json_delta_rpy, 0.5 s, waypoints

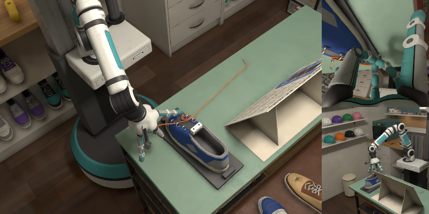R 537 -84 80, 4 29 -95, -99 -9 -7, 1, tips 0 -9 133, 105 -34 136, 5 4 133, -7 8 135, -102 -33 138. Base. Camera 1087 -420 1114, -48 33 -81, 66 75 -8

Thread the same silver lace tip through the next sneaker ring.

{"arm": {"position": {"x": -43.1, "y": -52.6, "z": -20.9}, "rotation": {"roll": -5.0, "pitch": 2.5, "yaw": -2.3}, "grip": 0.00, "thumb": {"thumb_x": 0.0, "thumb_y": 3.2, "thumb_z": -2.2}, "index": {"index_x": 1.1, "index_y": -0.7, "index_z": -1.4}, "middle": {"middle_x": -3.3, "middle_y": -1.6, "middle_z": -2.3}, "ring": {"ring_x": 4.0, "ring_y": -4.2, "ring_z": -4.0}, "little": {"little_x": -3.6, "little_y": -1.9, "little_z": -3.7}}, "base": {"forward": -0.4, "left": 1.1, "turn_left": 0.0}}
